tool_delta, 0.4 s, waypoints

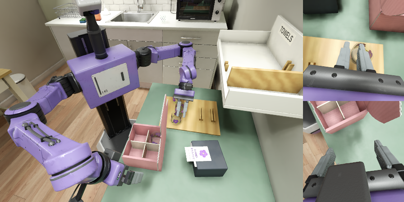R -108 470 197, 29 90 31, 89 -14 -44, 94. L 115 570 507, -20 70 -68, -96 0 28, 20. Base. Camera 1418, -4 68 73, 100 6 0

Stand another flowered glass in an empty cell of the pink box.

R500500500 L500500500500499500480
